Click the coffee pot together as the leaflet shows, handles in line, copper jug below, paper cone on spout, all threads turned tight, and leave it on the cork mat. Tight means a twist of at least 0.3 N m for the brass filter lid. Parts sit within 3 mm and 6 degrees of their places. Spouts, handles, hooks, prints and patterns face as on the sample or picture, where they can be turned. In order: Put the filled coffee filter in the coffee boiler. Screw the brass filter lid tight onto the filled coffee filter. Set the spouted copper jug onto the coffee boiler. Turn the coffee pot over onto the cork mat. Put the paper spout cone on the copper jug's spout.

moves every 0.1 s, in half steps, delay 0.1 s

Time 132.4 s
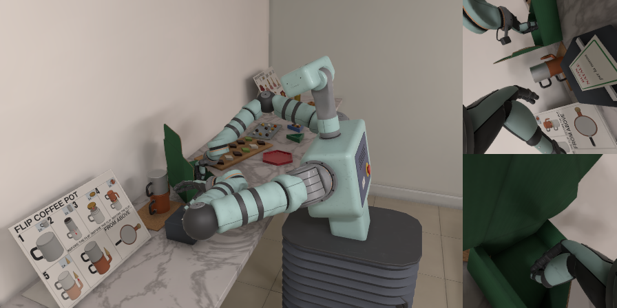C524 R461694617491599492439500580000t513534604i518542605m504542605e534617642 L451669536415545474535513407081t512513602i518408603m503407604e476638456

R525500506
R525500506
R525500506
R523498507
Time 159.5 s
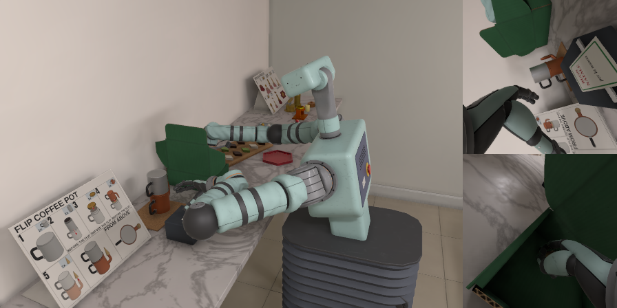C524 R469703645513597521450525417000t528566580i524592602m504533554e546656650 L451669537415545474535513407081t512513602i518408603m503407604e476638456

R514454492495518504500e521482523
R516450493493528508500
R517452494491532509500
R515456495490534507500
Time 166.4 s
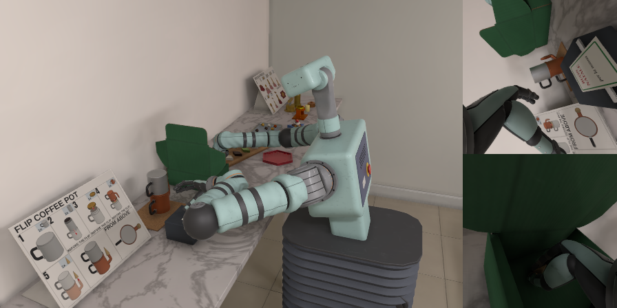C524 R463705635503596473400500491007t513528604i517546605m503551606e559664656 L451669537415545474535513407081t512513602i518408603m503407604e476638456

hold
R500494500
R502490499
R502486499
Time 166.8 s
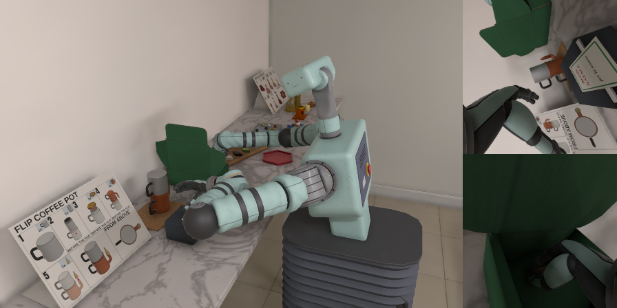C524 R463704635503596473400500491007t513529604i518546605m503551606e559664656 L451669537415545474535513407081t512513602i518408603m503407604e476638456

R502484499i500498500
R502486499m501495498
R504488500
R504490498
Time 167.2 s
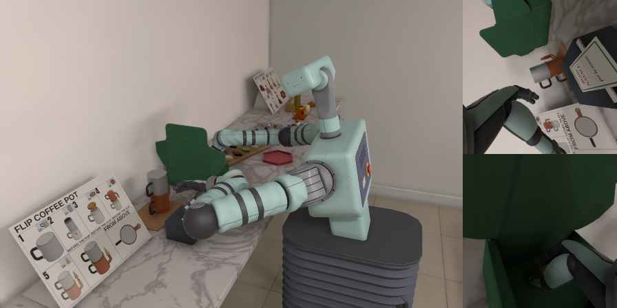C524 R463702636503596473400500491007t513529604i518545605m504551606e559663657 L451669537415545474535513407081t512513602i518408603m503407604e476638456

R502494499
hold
hold
R503478503
R508458507
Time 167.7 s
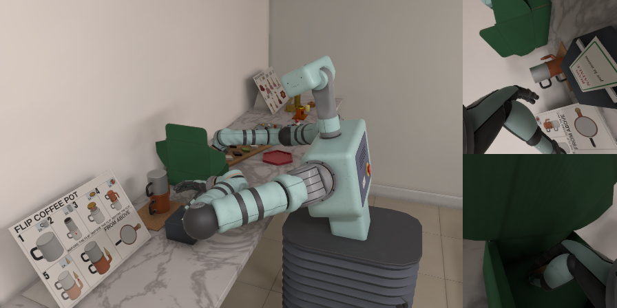C524 R464701636503596473400500491007t513529604i518545605m504551606e559662657 L451669537415545474535513407081t512513602i518408603m503407604e476638456

R510438513
R514424516
R523416518500502500500
R538418520500504500500
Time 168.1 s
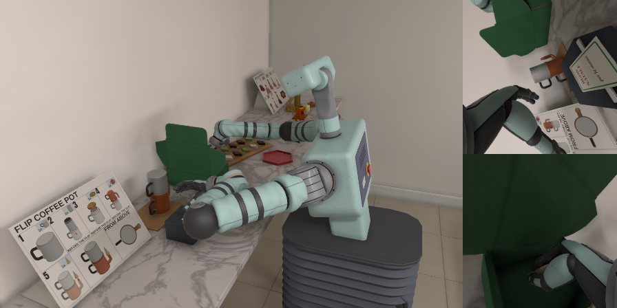C524 R465690638502596473400500491007t513529604i518545605m504551606e560656660 L451669537415545474535513407081t512513602i518408603m503407604e476638456

R565450517499508498500
R589484508499514498500
R600500499500518500500
R602502492498520501500
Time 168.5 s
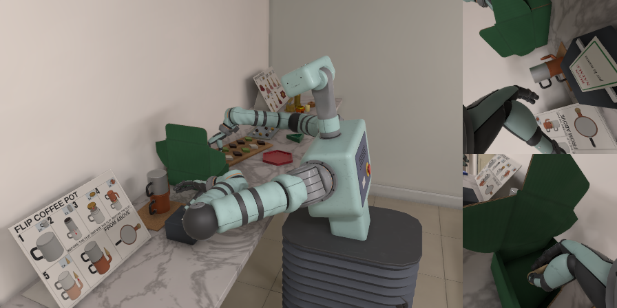C524 R481679642500596473400500500007t513529604i518545605m504551606e579648669 L451669537415545474535513407081t512513602i518408603m503407604e476638456

R601500486497522499500
R599498482499522498500
R592496481499520498500
R579494480499520498500
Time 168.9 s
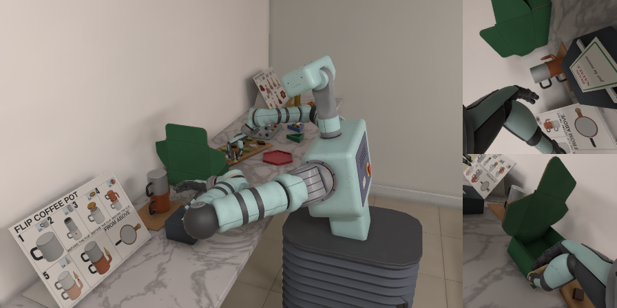C524 R502679639495596473401499517007t513529604i518545605m504551606e601637671 L451669537414545474535513407081t512513602i518408603m503407604e476638456

R561494484499518498500
R543496488499516498500
R523498492499510498500
hold
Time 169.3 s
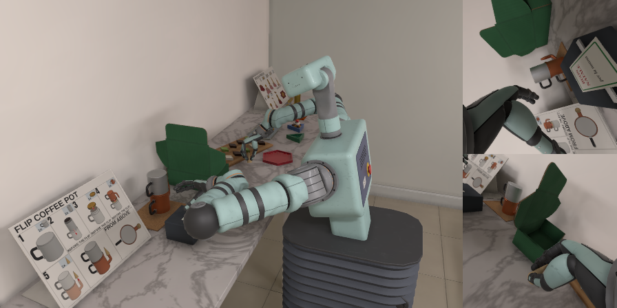C524 R514678636492596474405500530007t513529604i518545605m504551606e609628669 L451669537414545474535513407081t512513602i518408603m503407604e476638456

hold
hold
hold
B498506500
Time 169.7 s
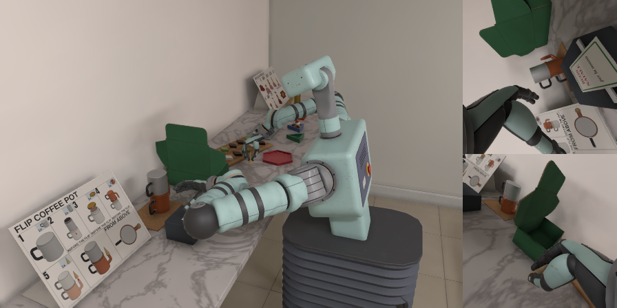C524 R514679636492596474405501530007t513529604i518545605m504551606e609628669 L451669537415545474535513407081t512513602i518408603m503407604e476638456

B495516501
B493528501
B490538502
B487547502
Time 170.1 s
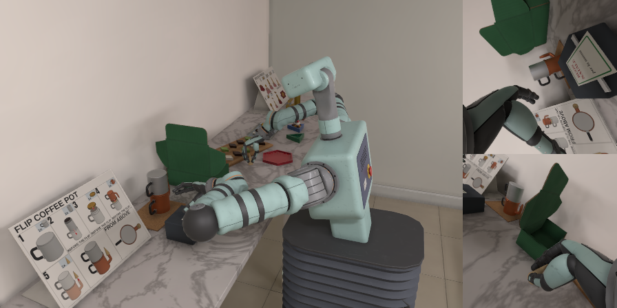C524 R513679628492596473405501530007t513529604i518545605m504551606e606628658 L450669528415545474535513407081t512513602i518408603m503407604e474638444

B485554502
B484559502
B483561503
B483561503
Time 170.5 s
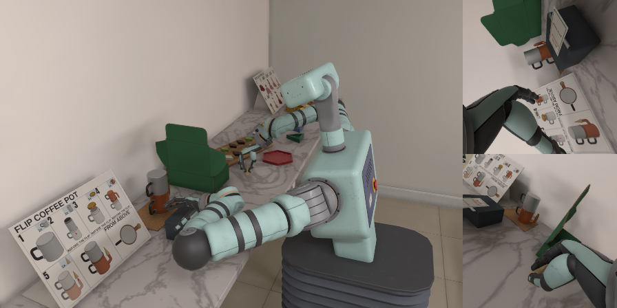C524 R508679601493596474404501529007t513529604i518545605m504551606e601628632 L446669501415545473536513407081t512513602i518408603m503407604e471638417

B484559503
B485555502
B487548502
B489540502
